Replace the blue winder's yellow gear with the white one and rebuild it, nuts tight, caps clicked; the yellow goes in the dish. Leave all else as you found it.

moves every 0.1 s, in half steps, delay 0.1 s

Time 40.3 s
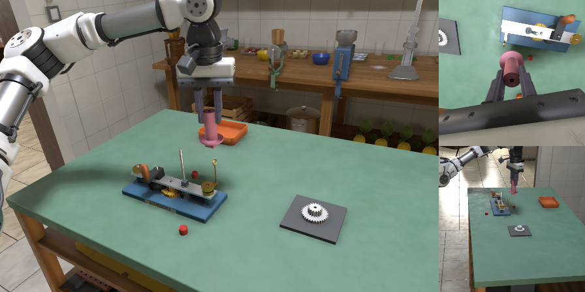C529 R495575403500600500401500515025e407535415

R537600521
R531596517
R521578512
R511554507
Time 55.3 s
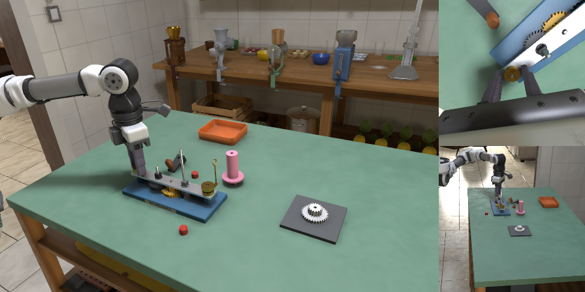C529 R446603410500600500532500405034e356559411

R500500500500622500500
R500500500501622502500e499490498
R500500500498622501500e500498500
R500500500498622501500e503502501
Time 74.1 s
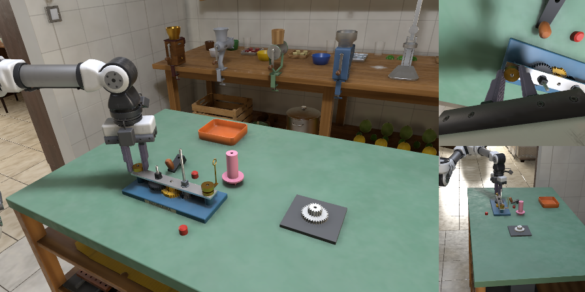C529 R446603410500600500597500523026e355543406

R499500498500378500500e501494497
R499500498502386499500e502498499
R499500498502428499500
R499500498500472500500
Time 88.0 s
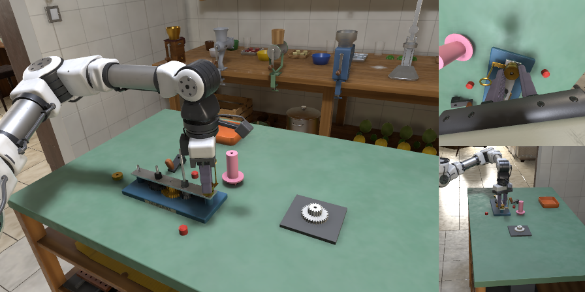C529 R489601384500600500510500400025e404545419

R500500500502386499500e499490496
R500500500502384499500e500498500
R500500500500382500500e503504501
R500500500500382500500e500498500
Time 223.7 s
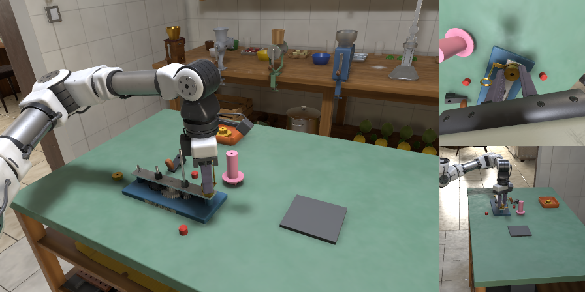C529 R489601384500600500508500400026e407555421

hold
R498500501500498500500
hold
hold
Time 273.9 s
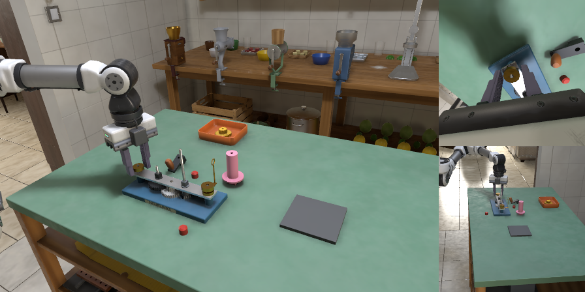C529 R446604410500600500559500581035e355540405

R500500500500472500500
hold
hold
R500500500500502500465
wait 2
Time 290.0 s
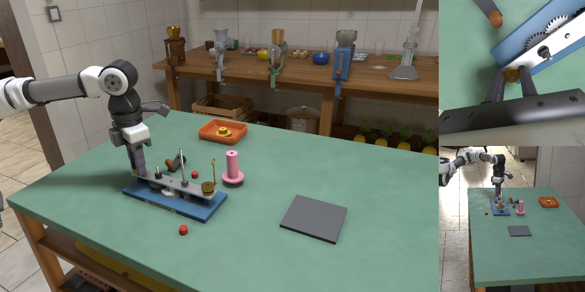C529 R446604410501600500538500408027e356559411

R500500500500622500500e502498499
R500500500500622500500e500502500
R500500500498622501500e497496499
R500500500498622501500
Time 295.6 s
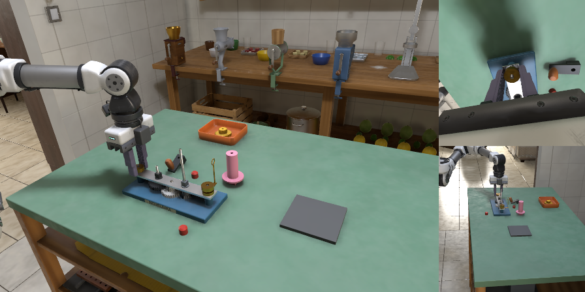C529 R446604410500600500549500587027e355541405

R500500500500570500500
R500500500500604500500e500548517
R500500500498616501500
R500500500498616501500
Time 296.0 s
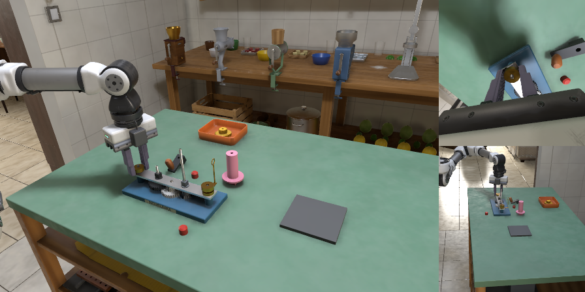C529 R446604410500600501587500549027e355549408

R500500500498616501500
R500500500498616501500
R500500500501616502500
R500500500501616502500
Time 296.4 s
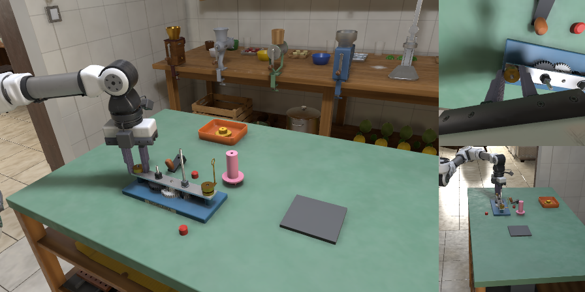C529 R446604410500600500595500468027e356557410

R500502500499616503500e501508504
R500502500499618503500
R500500500500618500500e499494498
R500500500500616500500e497492497
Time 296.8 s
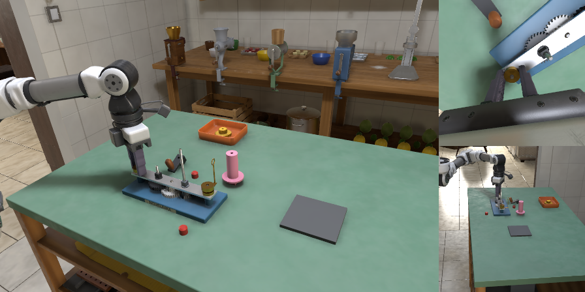C529 R446604410500600500538500407027e356559411

R498502501500616500500
R498500501501618502500e500500500
R498500501501618502500e502494499
R500502500501616502500e503500501
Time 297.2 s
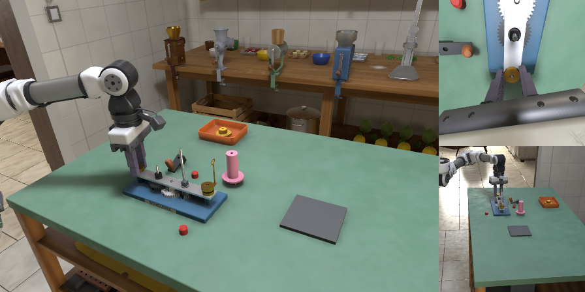C529 R446604410501600500455500411027e356559411

R499502503501616502500e502494499
R499502503501618502500
R499502503501618502500e502494499
R500502500498618501500e501488497
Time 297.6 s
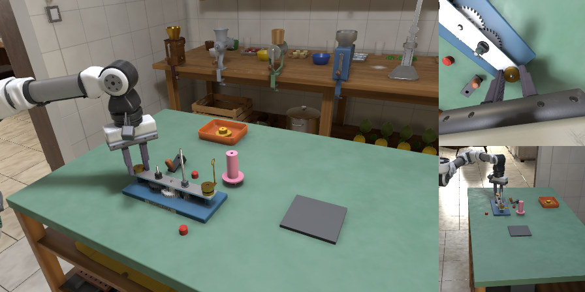C529 R446604410500600500403500474026e356559411

R501502497498616501500
R499502498499592503500
R499502498501548502500
R499502498500516500500
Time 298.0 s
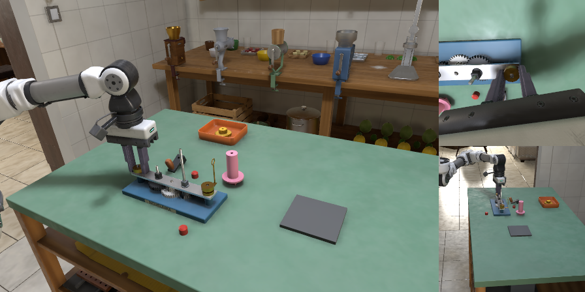C529 R446604410500600500410500543026e356560411

hold
hold
R499502498500504500512
hold
hold
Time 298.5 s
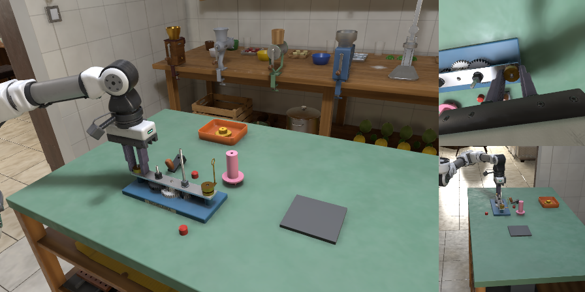C529 R446604410500600500411500545026e356561411

hold
hold
hold
R500490500e501484497
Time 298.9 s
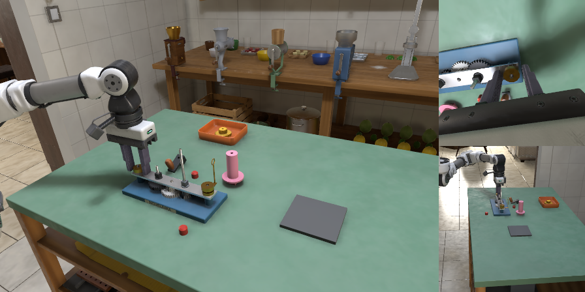C529 R446604410500600500411500546038e356561411

R500468500e501456491
R513454514506500498500e508442491
R536454536516502492500
R556468557525504487500
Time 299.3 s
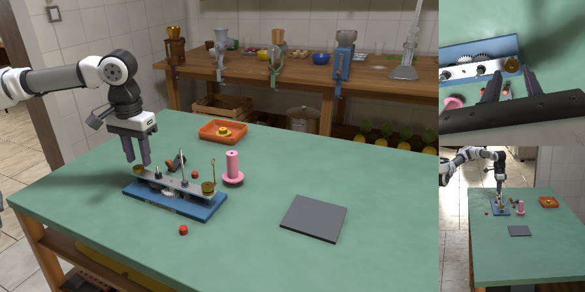C529 R449596414503600505412500547038e358552410

R566482570530506483500
R570494575534506482500
R570500575534504482500
R557510561528504484500
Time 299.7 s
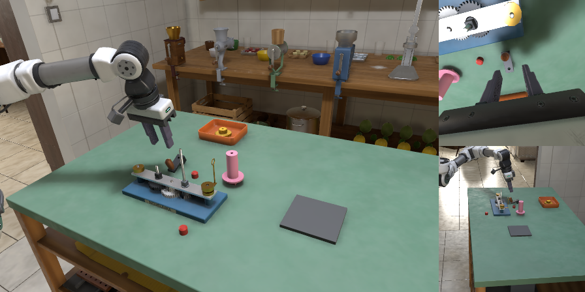C529 R464594429515595527413500550038e365551413

R534526537518502490500
R516528516509502495500
R506516504503500497500
hold
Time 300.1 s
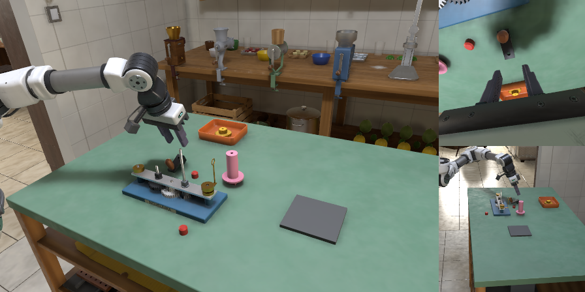C529 R469598433520592534414500551038e366553415

R498500501
hold
hold
R500520500500500500494
R500540500
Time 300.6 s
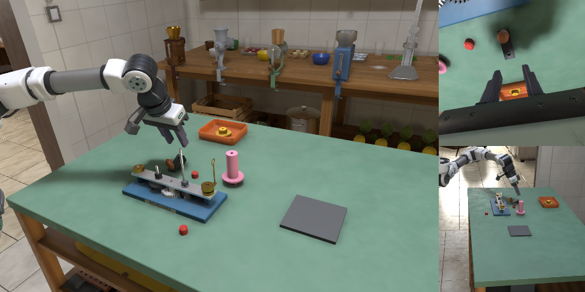C529 R469599434521591535414500551038e366554415

R500556500
R502558499
R502548499
R500534500
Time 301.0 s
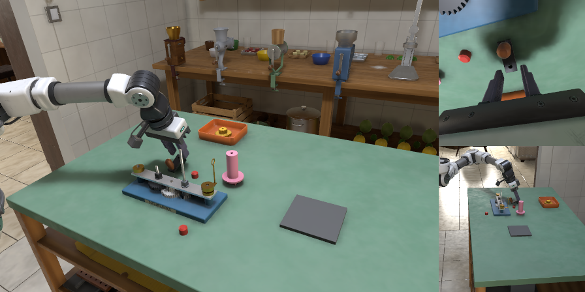C529 R469610434521592534414500551032e366559416

R500518500
hold
hold
hold
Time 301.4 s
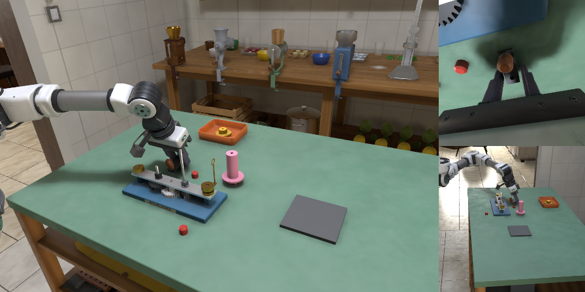C529 R469613434521592535414500551032e366560416

R500500500500500500468
hold
hold
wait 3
R499488496
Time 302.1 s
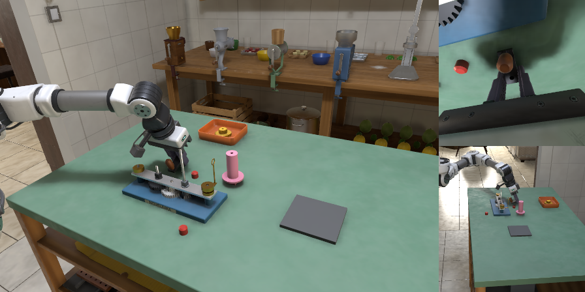C529 R469613434521592535414500551021e366560416

R496466489497500503500
R490444472490500508500
R484434448482500510500
R480432431477500512500e511466496
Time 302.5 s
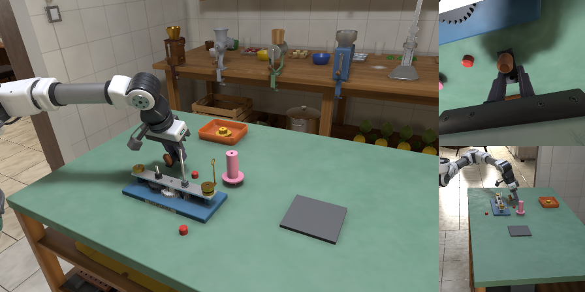C529 R468605429518594530414500551021e366554415

R477434421474502515500
R476440413470502517500
R474448407468500517500
R476472419474500515500
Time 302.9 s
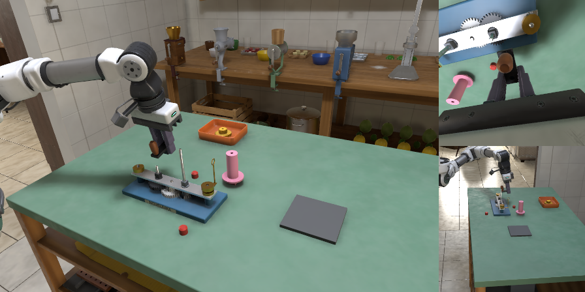C529 R463592412507599512414500552021e369547414

R484504446480502511500
R492520471489502506500
R498518488495500504500
R499512496
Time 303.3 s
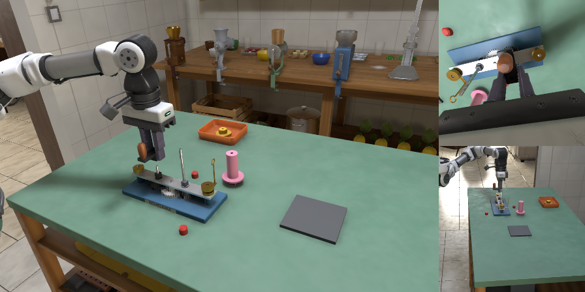C529 R459592402500600500415500552021e370548415

R500508500
R500506500
R500504500
R500504500
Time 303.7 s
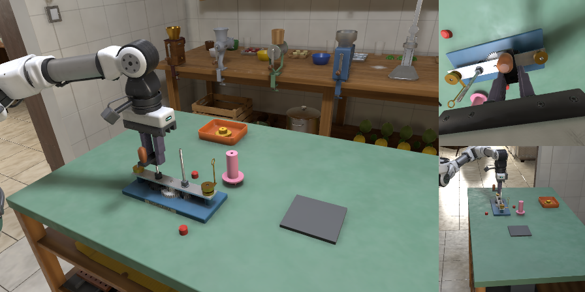C529 R459594402500600500415500552021e370548415

hold
hold
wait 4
R500504500
R499512498
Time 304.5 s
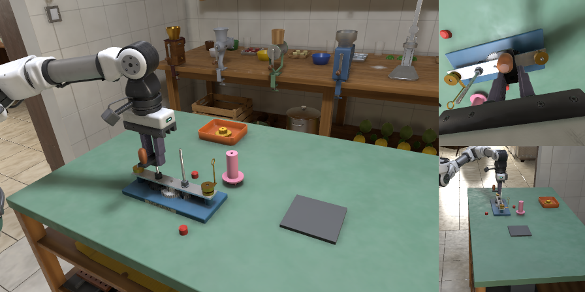C529 R459594402500600500415500552021e370549415

R499520498
R500522500
R500520500
R500512500
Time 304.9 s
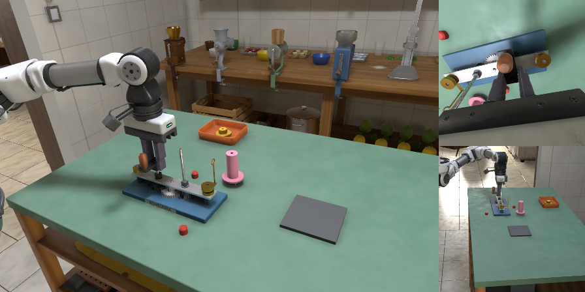C529 R459598402499600500415500552021e370551415

hold
hold
hold
R500500500500498500500
hold
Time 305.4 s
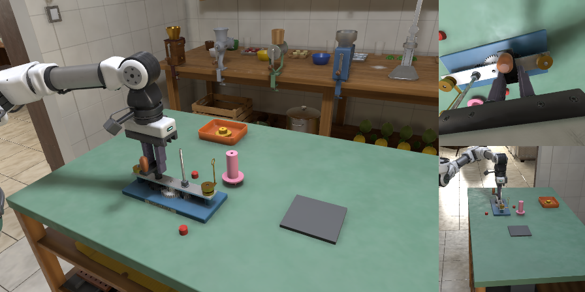C529 R459599402500600500414500552021e370551415

R498502501500498500500
R498504501
R500510500
R500514500
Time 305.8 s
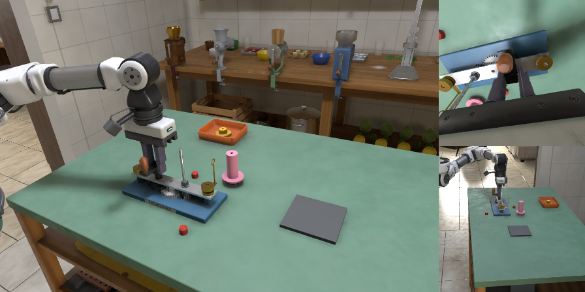C529 R459600402500600500414500551021e370551415

R500518500
R500522500
hold
hold
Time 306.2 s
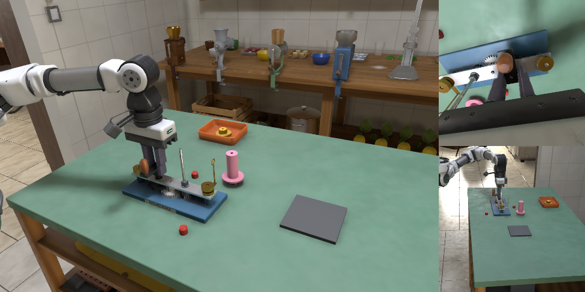C529 R459600402500600501414500551021e370552416

R500512500
R500502500
R500500500
R500498500
R500496500
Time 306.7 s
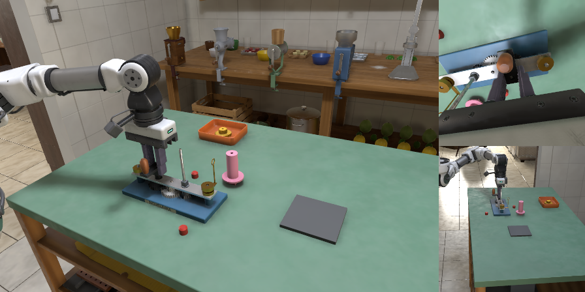C529 R459601402500600500414500551021e370552416

R500496500
hold
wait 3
R499502498
R499506498
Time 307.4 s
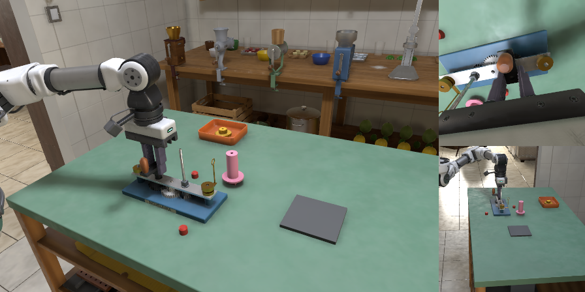C529 R459600402500600500414500551021e370551416

R499510498
hold
hold
R499502498
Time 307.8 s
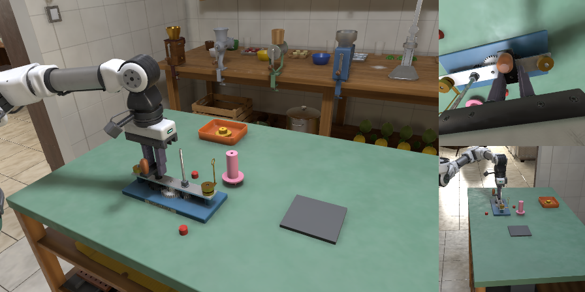C529 R459600402500600500414500551021e370551416

R499498498
R500498500
hold
R500504500
R500508500
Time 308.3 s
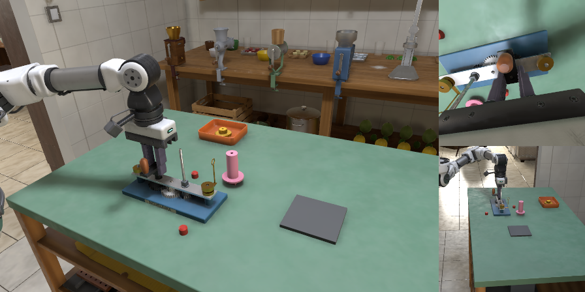C529 R459600402500600500414500551021e370552416

hold
R500508500
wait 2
R500502500
R499498498
hold
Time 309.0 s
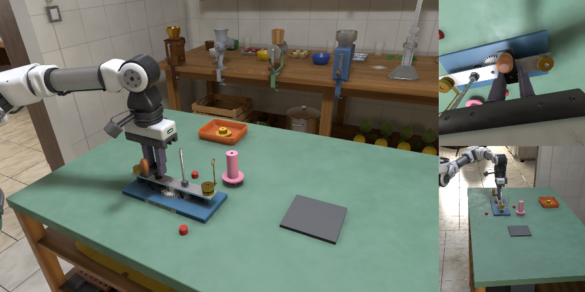C529 R459600402500600500414500551021e370552416

hold
R498504501
R498508501
hold
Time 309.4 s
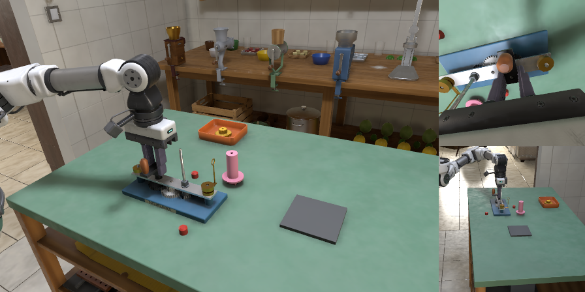C529 R459600402500600500414500551021e370552416

hold
R499502498
R499498498
hold
hold
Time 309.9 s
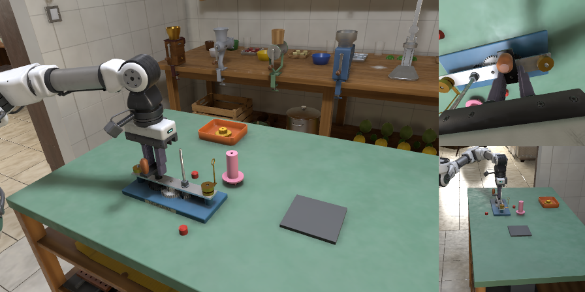C529 R459600402500600500414500551021e370552416

R499502498
R499508498
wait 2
R499502498
R499498498
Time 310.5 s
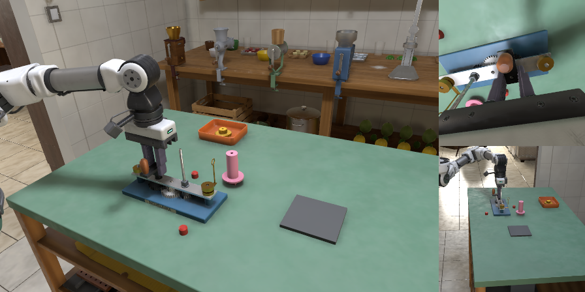C529 R459600402500600500414500551021e370552416

hold
hold
R502502499
R502508499
hold
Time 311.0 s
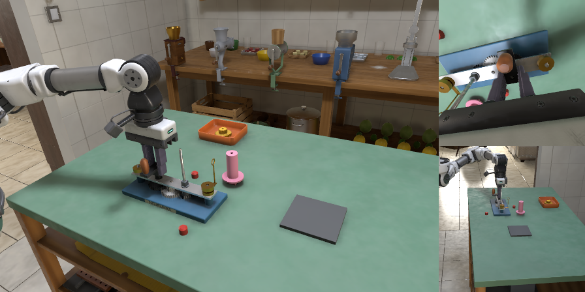C529 R459600402500600500414500551021e370552416

hold
R500502500
R497498499500498500500
R498498501500490500500
R500498500500482500500
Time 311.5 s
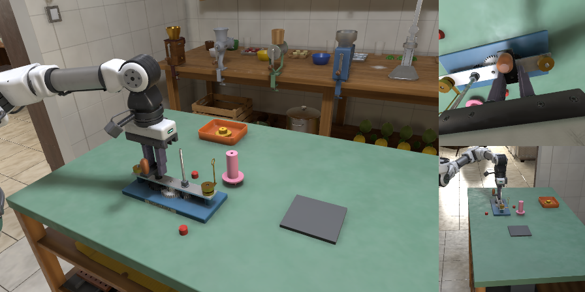C529 R459600402500600500413500550021e370551415

R499502498
R499508498
hold
R499508498498500501500
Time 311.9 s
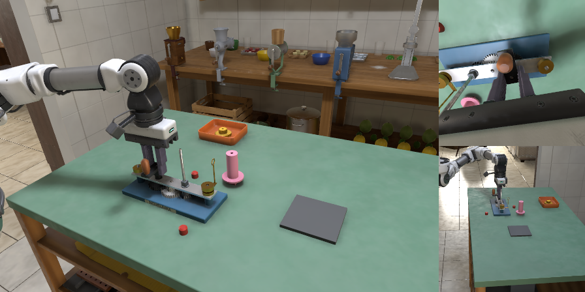C529 R459600402500600500410500543021e370551415

hold
hold
R499502498
R499498498498502501500
R499498498500518500500
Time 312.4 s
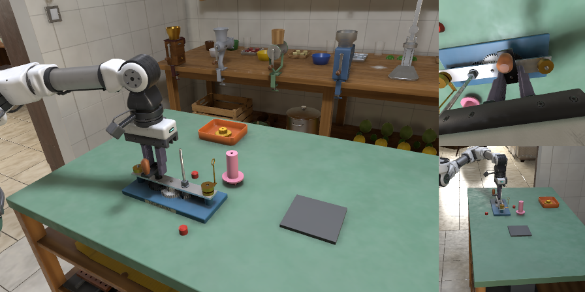C529 R459600402500600500410500543021e370551415

R500498500500534500500
R500504500500528500500
R499508498
hold
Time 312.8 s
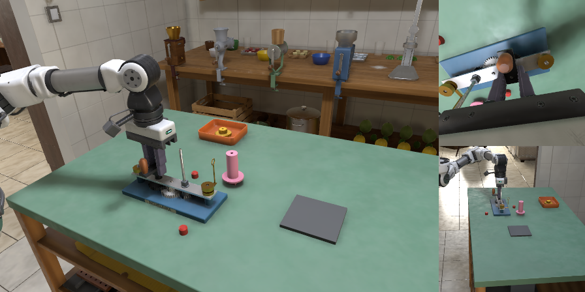C529 R459600402500600500418500558021e370553416

hold
R499502498
R499498498498496501500
R499498498498472501500
R500498500500450500500
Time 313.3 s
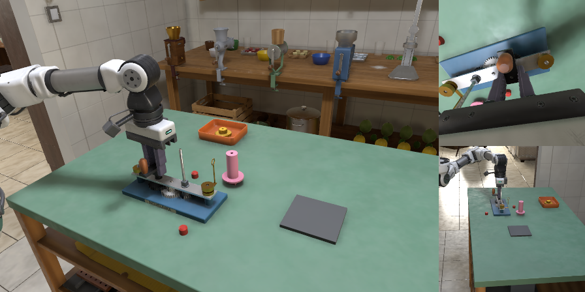C529 R459600402500600500416500555021e370552416

R500502500500460500500
R500508500
hold
hold
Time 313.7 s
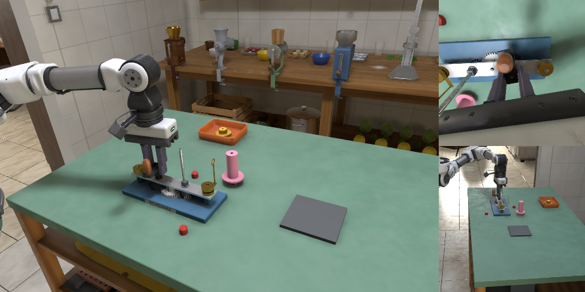C529 R459600402500600500406500535021e370550415

R499502498
R499498498500506500500
R500498500500538500500
R500498500500568500500
R500504500500554500500
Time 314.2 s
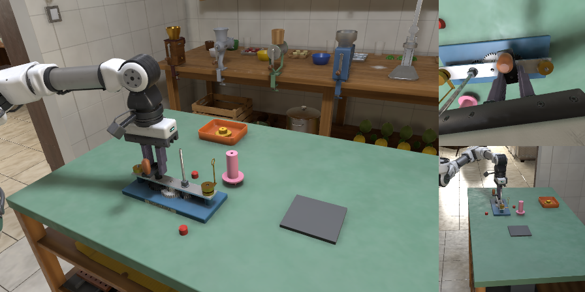C529 R459600402500600500414500551021e370553416

R500508500
hold
R500508500
R500508500498500501500
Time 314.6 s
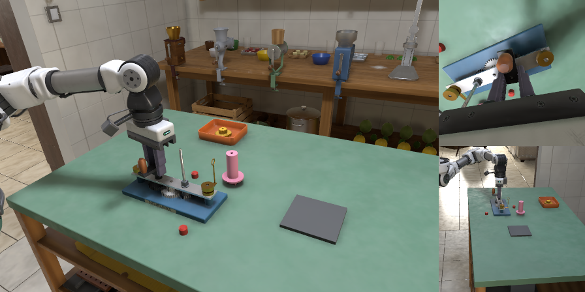C529 R459600402500600500424500565021e370554416

hold
hold
R500502500
R500498500500498500500
R500496500500490500500
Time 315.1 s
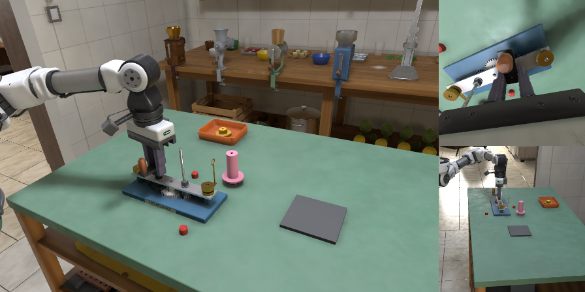C529 R459600402500600500424500565021e370554416

R501494502500480500500
R501496502502478499500
R501498502502480499500
R500500500500486500500
